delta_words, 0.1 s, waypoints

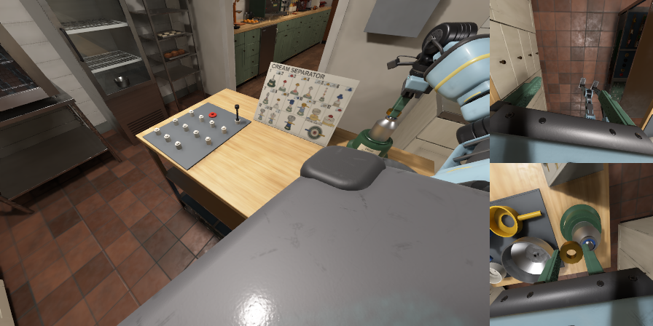R 539 309 531, 1 100 -1, 60 0 80, 41. L -568 218 -40, 0 100 0, 77 0 64, 110. Base. Head -40 48. Camera 1378, 0 74 67, 100 0 0

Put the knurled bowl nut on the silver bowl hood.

R right 28 down 6 away 22 tipaway 0 close 8 L right 0 B500500500 E501500
